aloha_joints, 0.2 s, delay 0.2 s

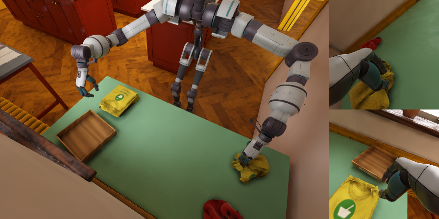R joints 71 45 -29 82 59 -80 23, 838 -385 174, -14 25 -96, 99 -3 -15, 32, tips 22 32 153, 30 84 155, 6 84 155. L joints 107 77 -108 82 97 -29 -6, 718 634 51, 1 -1 -100, -99 14 -1, 26, tips 22 -33 153, 30 -80 155, 6 -80 155. Torso joints 485. Base. Camera 1232 350 974, -51 -26 -82, -48 88 2
[1.860, 1.343, -1.885, 1.430, 1.686, -0.505, -0.110, 0.22, 0.022, -0.033, 0.153, 0.030, -0.080, 0.155, 0.006, -0.080, 0.155, 1.233, 0.788, -0.511, 1.431, 1.033, -1.392, 0.395, 0.27, 0.022, 0.032, 0.153, 0.030, 0.084, 0.155, 0.006, 0.084, 0.155, 0.485, 0.000, 0.000, 0.000]

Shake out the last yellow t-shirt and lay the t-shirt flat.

[1.855, 1.335, -1.883, 1.420, 1.692, -0.502, -0.115, 0.09, 0.022, -0.041, 0.153, 0.030, -0.070, 0.155, 0.006, -0.070, 0.155, 1.233, 0.788, -0.511, 1.431, 1.033, -1.392, 0.395, 0.27, 0.022, 0.032, 0.153, 0.030, 0.084, 0.155, 0.006, 0.085, 0.154, 0.485, 0.000, 0.000, 0.000]
